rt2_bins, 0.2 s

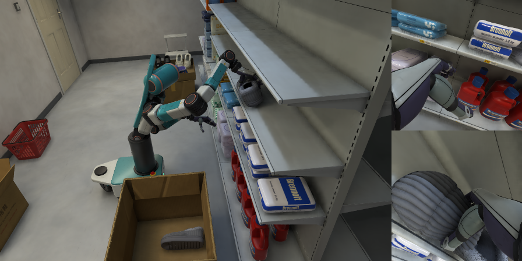R 742 -225 934, 12 -31 -94, 99 -1 13, 89, tips 15 -10 122, 21 95 121, 4 92 123, -13 92 119, -28 103 97. L 516 10 539, 45 -66 -60, -85 -52 -6, 93, tips 15 10 122, 21 -103 119, 4 -105 123, -13 -106 119, -28 -102 98. Camera 384 -1525 1559, 2 83 -56, 100 -6 -6

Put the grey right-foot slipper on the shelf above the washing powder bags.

0 127 128 128 128 128 128 53 128 128 128 128 128 128 128 128 128 128 128 128 128 128 128 127 128 128 128 128 128 0 128 128 128 128 128 128 128 128 128 128 128 128 128 128 128
